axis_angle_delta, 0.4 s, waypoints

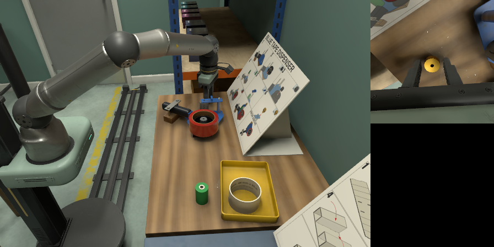R 638 222 26, 0 0 -100, -43 -90 0, 40. Base. Camera 539 -724 589, 0 81 -59, 100 -3 -5

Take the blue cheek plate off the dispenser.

position: 0.0 -0.1 7.5; rotation: 0.00 0.00 -1.00 26.4
base: 0.0 0.0 0.0
